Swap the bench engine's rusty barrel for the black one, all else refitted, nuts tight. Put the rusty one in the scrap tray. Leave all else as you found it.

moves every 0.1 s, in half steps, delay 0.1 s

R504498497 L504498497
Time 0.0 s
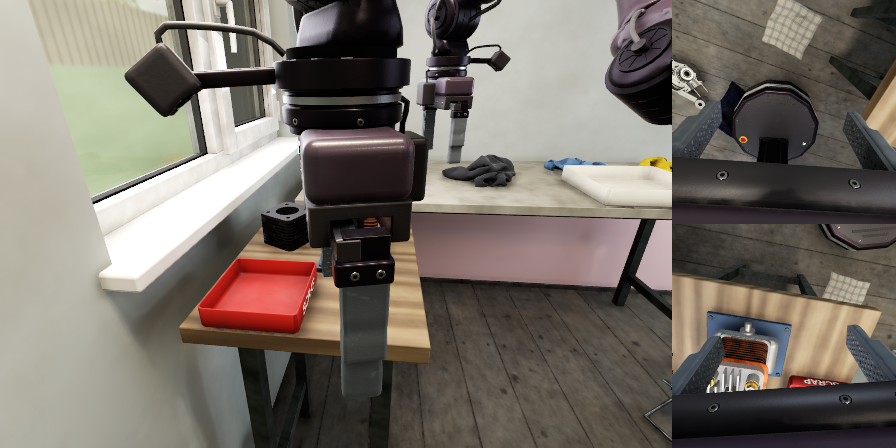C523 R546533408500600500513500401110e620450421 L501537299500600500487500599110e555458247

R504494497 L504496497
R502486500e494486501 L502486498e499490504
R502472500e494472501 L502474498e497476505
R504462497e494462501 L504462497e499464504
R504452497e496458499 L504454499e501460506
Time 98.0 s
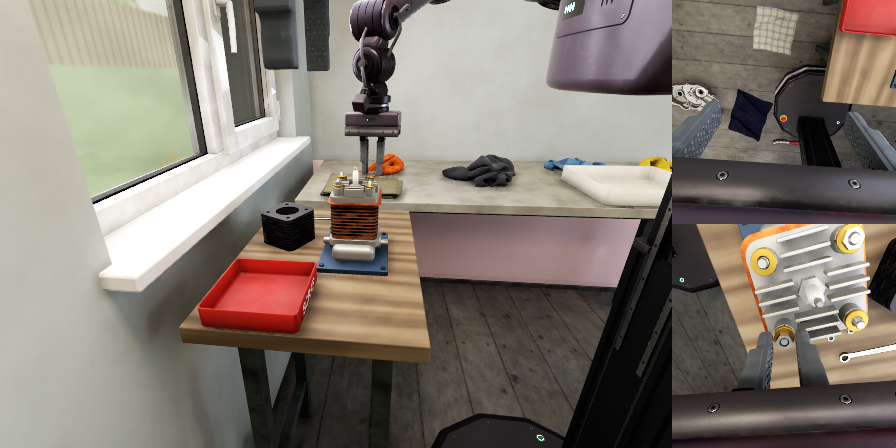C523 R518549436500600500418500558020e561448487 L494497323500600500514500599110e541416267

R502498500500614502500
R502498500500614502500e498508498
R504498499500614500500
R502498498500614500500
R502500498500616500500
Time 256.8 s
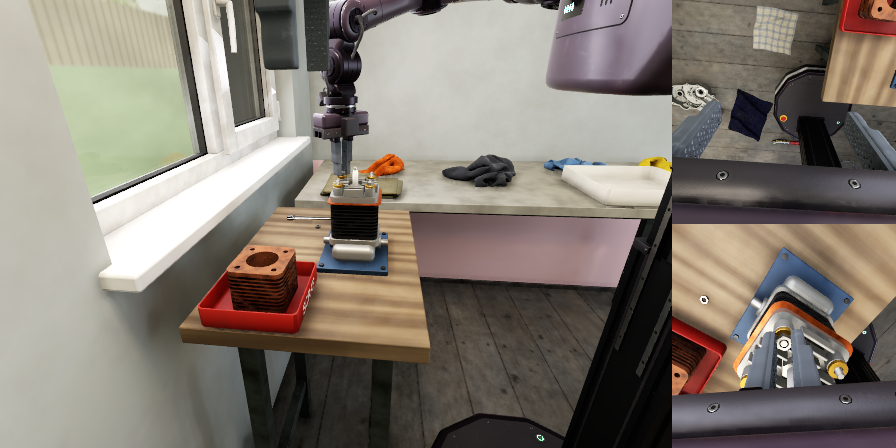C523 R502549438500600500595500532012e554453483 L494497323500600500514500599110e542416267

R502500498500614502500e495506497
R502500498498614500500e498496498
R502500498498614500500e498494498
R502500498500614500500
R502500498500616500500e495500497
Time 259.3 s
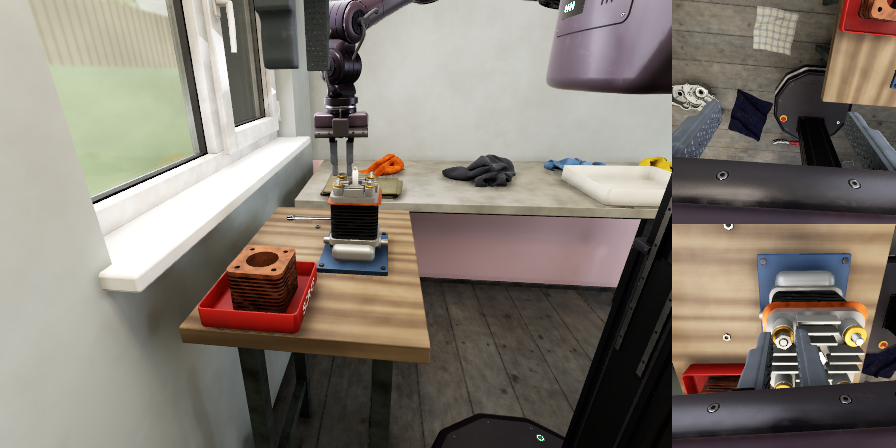C523 R502549437500600500599500517020e552446480 L494497323500600500514500599110e542416267

R502498500500384500500
R502498500500384502500e495498495
R502498500500386502500
R504500501500388500500e498506500
R502498500500386500500
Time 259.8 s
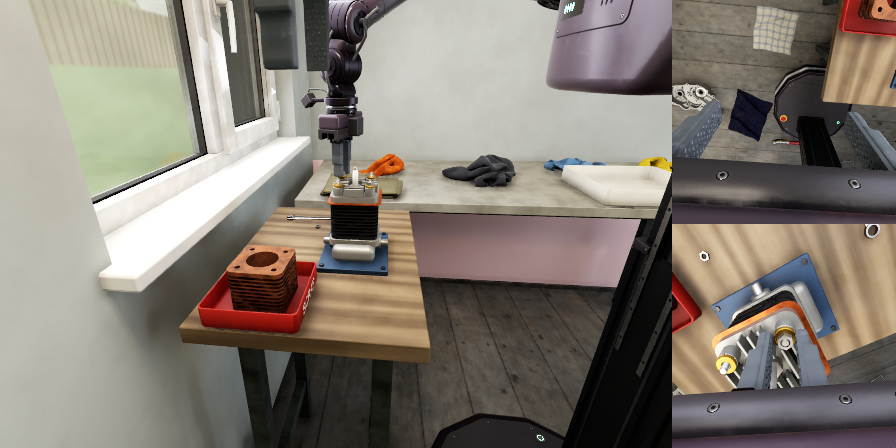C523 R502549437500600500531500595020e552445480 L494497323500600500514500599110e542416267

R502498500500386500500e495502497
R502498500500386500500
R504500501500386500500e495500495
R502498500500386500500e498508500
R502498500500386500500
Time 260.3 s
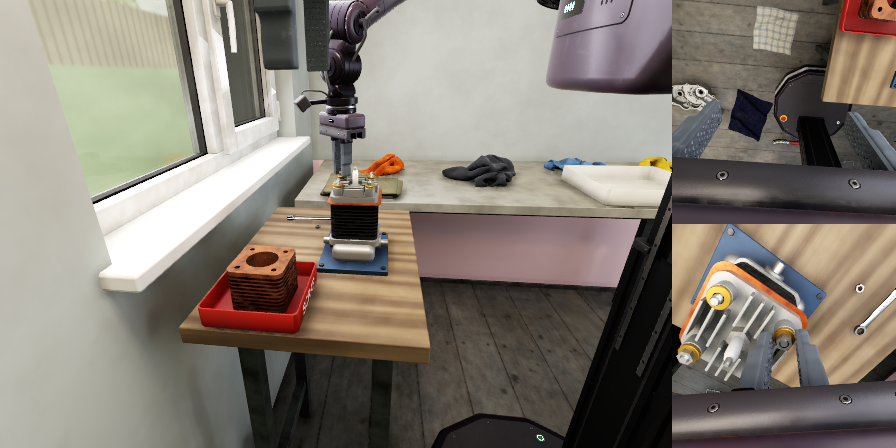C523 R502549437500600500430500571020e552445480 L494497323500600500514500599110e542416267

R502500500500386500500e495500497
R502498498500392502480
R502498500500434500500
R502498500500478500500
hold
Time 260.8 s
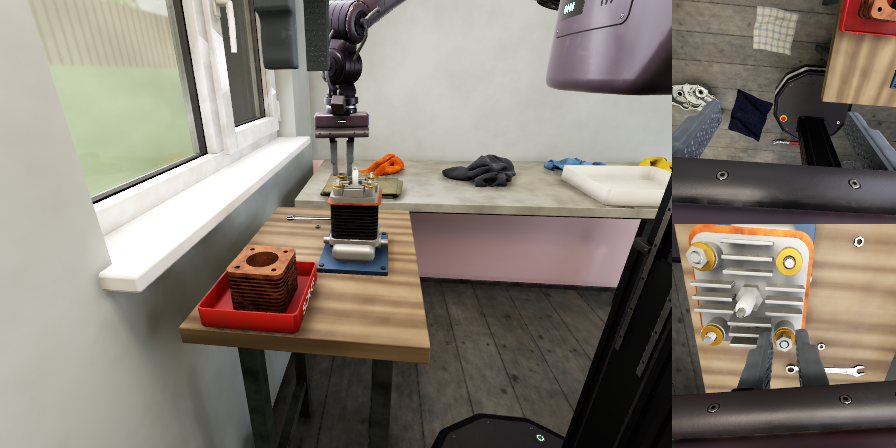C523 R502549437500600500400500495013e552444479 L494497323500600500514500599110e542416267

hold
hold
R502498500500508500500
R502500500500548500500
R502500500500592500500
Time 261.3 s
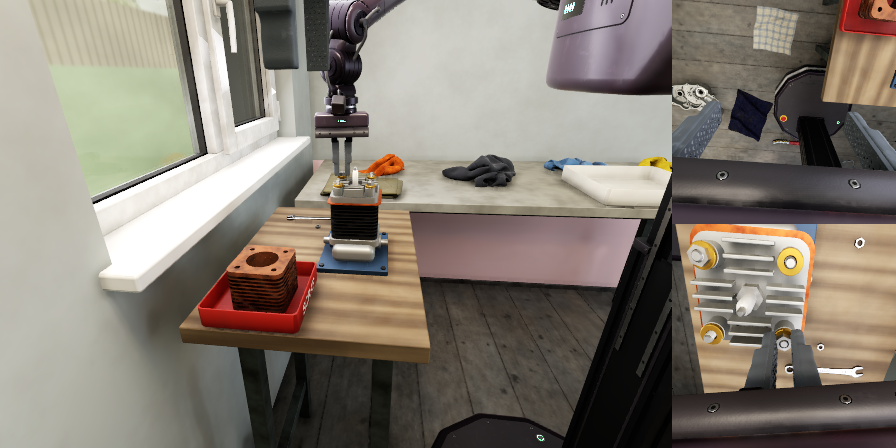C523 R502549437500600500402500520012e552445480 L494497323500600500514500599110e542416267

R502500500500610500500
R502500500500614500500
R502500500500614500500
R504500499500614500500
R504500499500616502500e500514502
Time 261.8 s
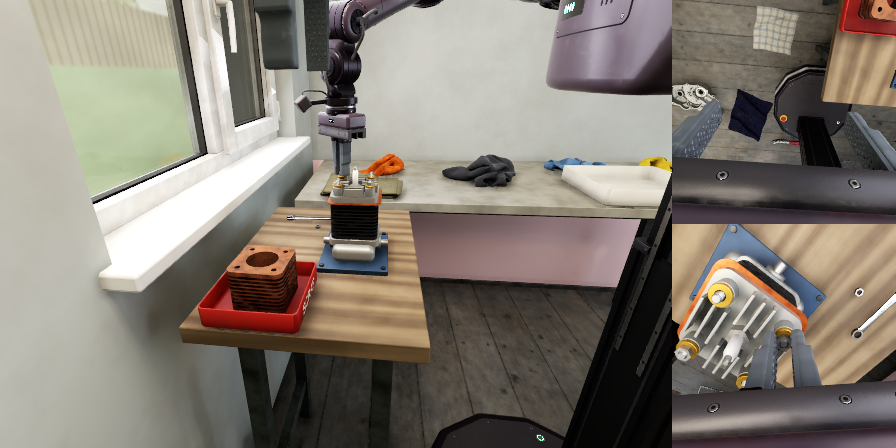C523 R502549438500600500462500592012e553451482 L494497323500600500514500599110e542416267

R504500499500614500500
R504500499500614500500
R504500499500614500500
R504500497500614500500e493500495
R504500497500614500500e493492495
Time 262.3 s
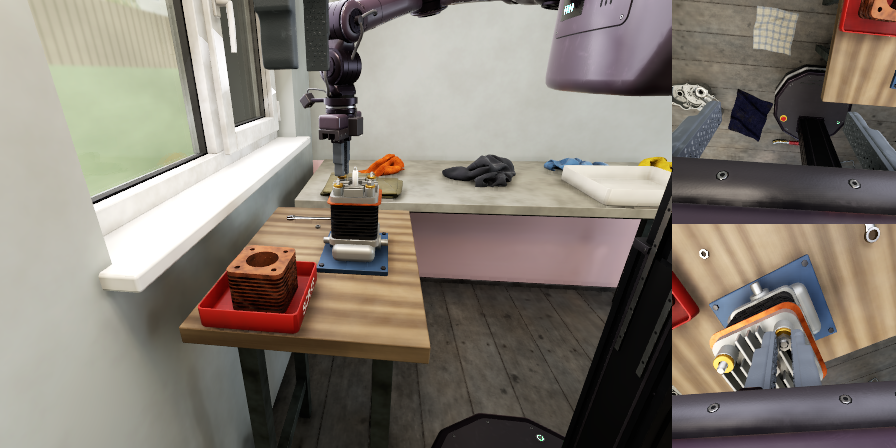C523 R502549438500600500565500576012e554454483 L494497323500600500514500599110e542416267

R504500497500614500500
R504500497500614500500e495502497
R504500497500614500500e495494497
R502500498500614502500
R502500498500614502500e498504498
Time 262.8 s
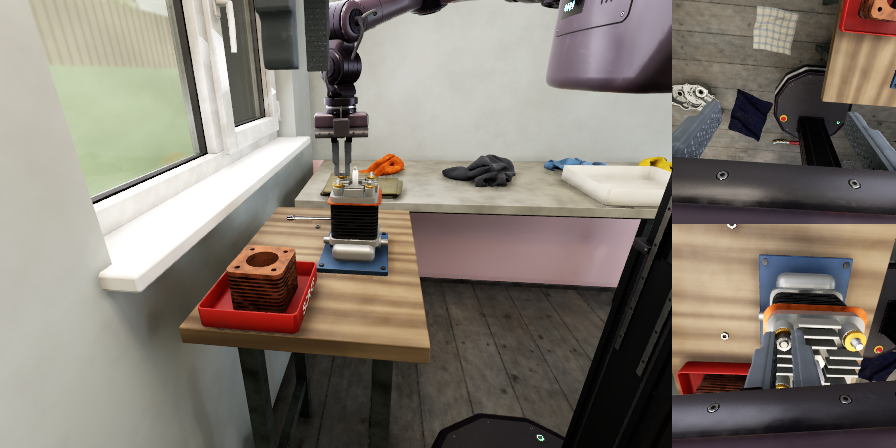C523 R502549438500600500597500478012e554454483 L494497323500600500514500599110e542416267

R502500498500614500500e495494497
R502500498498614500500
R502500498498614500500e498502498
R502500498500614500500e493496495
R502500498500614500500
